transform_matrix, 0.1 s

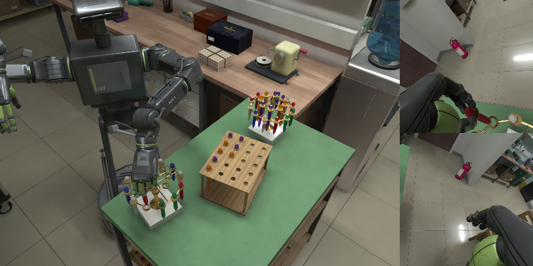R 397 -299 414, -1 1 -100, 100 0 -1, 96, tips 15 -12 123, 21 106 124, 4 106 125, -13 107 122, -28 104 102. L 665 62 263, 1 0 -100, -95 31 -1, 9, tips 14 -34 125, 25 -59 126, 6 -58 125, -10 -41 60, -21 -40 54. Base. Camera 1297 84 1067, -71 18 -68, 25 97 0
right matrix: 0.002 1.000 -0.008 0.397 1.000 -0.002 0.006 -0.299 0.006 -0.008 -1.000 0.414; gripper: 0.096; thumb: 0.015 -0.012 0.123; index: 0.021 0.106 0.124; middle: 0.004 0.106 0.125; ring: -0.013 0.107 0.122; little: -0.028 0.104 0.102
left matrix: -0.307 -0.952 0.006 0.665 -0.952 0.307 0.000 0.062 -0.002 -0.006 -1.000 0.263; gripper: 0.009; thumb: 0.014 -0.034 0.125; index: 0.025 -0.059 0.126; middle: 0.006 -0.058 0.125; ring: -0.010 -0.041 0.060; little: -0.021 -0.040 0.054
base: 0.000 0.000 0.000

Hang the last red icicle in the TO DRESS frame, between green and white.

right matrix: 0.002 1.000 -0.008 0.397 1.000 -0.002 0.004 -0.299 0.004 -0.008 -1.000 0.414
left matrix: -0.307 -0.952 0.006 0.664 -0.952 0.307 0.000 0.060 -0.002 -0.006 -1.000 0.260; gripper: 0.000; thumb: 0.015 -0.043 0.122; index: 0.023 -0.053 0.124; middle: 0.006 -0.055 0.124
